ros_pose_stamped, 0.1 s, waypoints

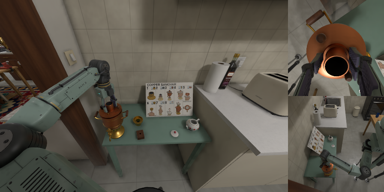R 670 273 254, 0 0 -100, 92 -40 0, 56. Base. Camera 244 10 647, 82 9 -57, 11 -99 0
pose: {position: {x: 0.6700, y: 0.2731, z: 0.2541}, orientation: {x: -0.837, y: -0.548, z: 0.000, w: 0.003}}
gripper: {position: 0.0563}
base: {forward: 0.0000, left: 0.0000, turn_left: 0.000}

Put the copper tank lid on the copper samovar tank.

pose: {position: {x: 0.6700, y: 0.2730, z: 0.2493}, orientation: {x: -0.832, y: -0.554, z: 0.000, w: 0.001}}
gripper: {position: 0.0409}
base: {forward: 0.0002, left: 0.0001, turn_left: 0.000}
